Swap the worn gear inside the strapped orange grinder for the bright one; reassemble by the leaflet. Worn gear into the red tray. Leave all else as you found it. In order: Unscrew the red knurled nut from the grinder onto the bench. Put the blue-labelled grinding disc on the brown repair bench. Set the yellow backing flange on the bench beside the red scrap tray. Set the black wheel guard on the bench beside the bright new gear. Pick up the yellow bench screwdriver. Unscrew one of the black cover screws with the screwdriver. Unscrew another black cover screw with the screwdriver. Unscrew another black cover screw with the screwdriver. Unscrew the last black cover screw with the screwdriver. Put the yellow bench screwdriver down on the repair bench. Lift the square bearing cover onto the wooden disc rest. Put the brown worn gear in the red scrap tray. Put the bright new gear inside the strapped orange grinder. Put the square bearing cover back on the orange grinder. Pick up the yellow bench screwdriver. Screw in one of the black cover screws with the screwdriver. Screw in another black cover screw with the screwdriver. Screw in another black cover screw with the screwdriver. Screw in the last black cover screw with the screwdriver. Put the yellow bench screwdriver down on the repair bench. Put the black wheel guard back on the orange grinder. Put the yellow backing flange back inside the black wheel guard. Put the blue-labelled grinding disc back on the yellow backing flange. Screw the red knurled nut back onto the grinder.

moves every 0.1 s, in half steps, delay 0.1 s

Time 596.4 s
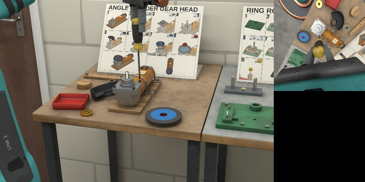C522 R500565547500600500463500593031

R497506497500582500500
R498512498500534500500
R498512500500468500500
R500504500500412500500
R500502500500378500500
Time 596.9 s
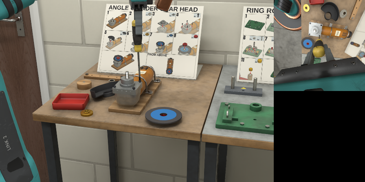C522 R500566547500600500476500597031

R500502498500364500500
R501502498502362501500
R498502499502360501500
R500502500500360500500
R500502500500360500500
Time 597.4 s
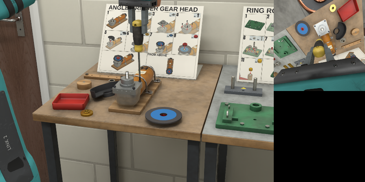C522 R500566547500600499404500529031

R500502500501362502500
R500502498500362502500
R498502500500360502500
R498502499500360500500
R498502499502360501500
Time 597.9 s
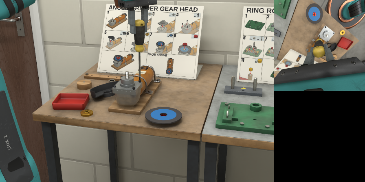C522 R500566547501600499427500432031

R499502499501362501500
R499502498500360503500
R497502499498368501500
R498502498500406500500
hold
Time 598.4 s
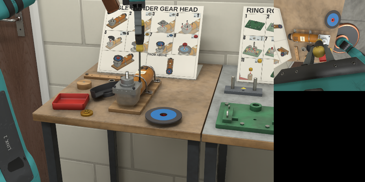C522 R500566548501600500515499401031

hold
R500502498500496502500
hold
hold
R503478503500504502500
